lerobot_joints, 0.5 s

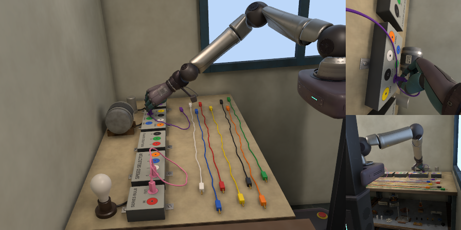R joints 60 78 50 78 9 -5 -131, 697 -282 68, 50 -51 -70, 72 70 1, 1, tips 15 35 124, 16 57 125, 7 44 65, -10 41 57, -21 40 52. Torso joints 716. Base. Camera 600 985 580, 0 -92 -40, -100 3 -8
{"j1.pos": 59.9, "j2.pos": 78.0, "j3.pos": 50.1, "j4.pos": 78.4, "j5.pos": 9.0, "j6.pos": -4.9, "j7.pos": -131.3, "grip.pos": 1, "thumb_x.pos": 15.1, "thumb_y.pos": 34.6, "thumb_z.pos": 123.8, "index_x.pos": 15.9, "index_y.pos": 57.0, "index_z.pos": 125.2, "middle_x.pos": 6.6, "middle_y.pos": 44.1, "middle_z.pos": 64.8, "ring_x.pos": -9.6, "ring_y.pos": 41.2, "ring_z.pos": 57.3, "little_x.pos": -21.2, "little_y.pos": 40.0, "little_z.pos": 52.0, "t1.pos": 715.9, "forward.pos": 0.0, "left.pos": 0.0, "turn_left.pos": 0.0}

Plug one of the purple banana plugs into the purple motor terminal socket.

{"j1.pos": 64.1, "j2.pos": 81.8, "j3.pos": 55.5, "j4.pos": 71.0, "j5.pos": 0.9, "j6.pos": 16.9, "j7.pos": -139.1, "grip.pos": 0, "thumb_x.pos": 20.0, "thumb_y.pos": 68.0, "thumb_z.pos": 107.5, "index_x.pos": 22.9, "index_y.pos": 26.2, "index_z.pos": 107.5, "middle_x.pos": 6.6, "middle_y.pos": 45.1, "middle_z.pos": 63.0, "ring_x.pos": -10.6, "ring_y.pos": 42.6, "ring_z.pos": 55.7, "little_x.pos": -21.5, "little_y.pos": 41.5, "little_z.pos": 50.7, "t1.pos": 716.0, "forward.pos": -0.2, "left.pos": 0.1, "turn_left.pos": 0.0}
